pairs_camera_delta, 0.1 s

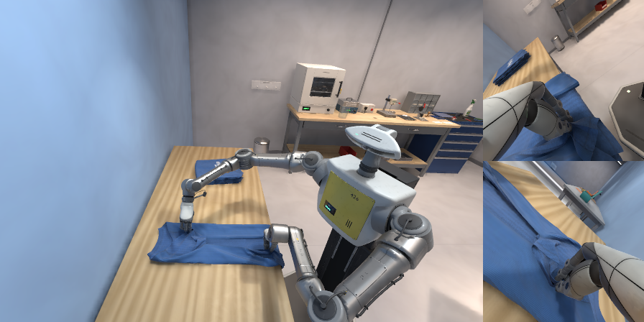R -289 365 1182, -16 86 49, 7 51 -86, 0, tips 17 44 135, 26 57 136, 6 53 136, -11 51 131. L 151 446 1114, -7 90 43, 7 43 -90, 0, tips 17 -42 135, 26 -53 135, 4 -51 135, -11 -50 131. Base. Camera 963, 7 -86 -50

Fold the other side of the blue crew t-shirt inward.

R: position x=-1 y=+0 z=+4 rotation rx=+0.1 ry=+0.0 rz=+0.0 thumb thumb_x=+2 thumb_y=+16 thumb_z=-6 index index_x=-3 index_y=-12 index_z=-5 middle middle_x=-1 middle_y=-8 middle_z=-4 ring ring_x=+0 ring_y=+0 ring_z=+0 | L: position x=+0 y=+1 z=+0 thumb thumb_x=+5 thumb_y=-34 thumb_z=-16 index index_x=-7 index_y=+19 index_z=-10 middle middle_x=+2 middle_y=+9 middle_z=-5 ring ring_x=+0 ring_y=+0 ring_z=+0 | base forward=+0 left=+0 turn_left=+0.0
